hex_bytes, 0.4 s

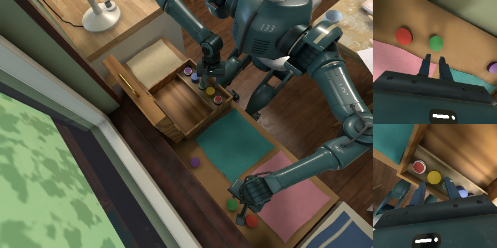R 33 720 451, -2 99 -13, -100 -1 8, 47. L 120 764 -25, -10 99 -13, -76 1 65, 22. Base. Camera 829, -10 93 34, 99 10 0

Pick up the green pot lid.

7039BC6AF7E57CCA24933800800800800800800CD2800800800
